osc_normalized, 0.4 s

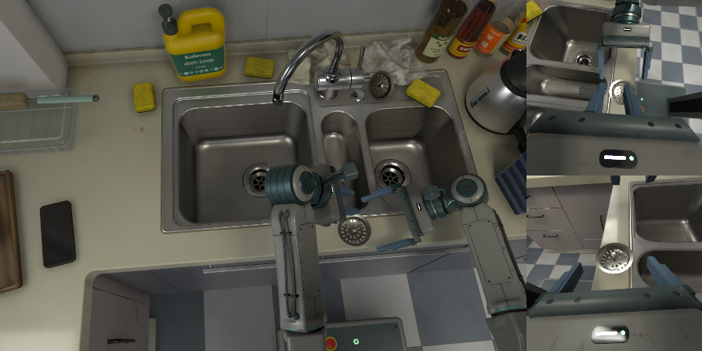R 448 -3 868, -11 86 -50, 99 12 0, 110. L 471 71 968, 3 -67 -75, -100 -5 0, 30. Camera 216 277 1798, 37 -3 -93, -8 -100 0

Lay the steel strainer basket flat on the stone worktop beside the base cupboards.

[-0.015, 0.193, -0.119, 0.000, 0.000, 0.000, -1.00, 0.001, 0.007, 0.000, 0.000, 0.000, 0.000, 0.45]
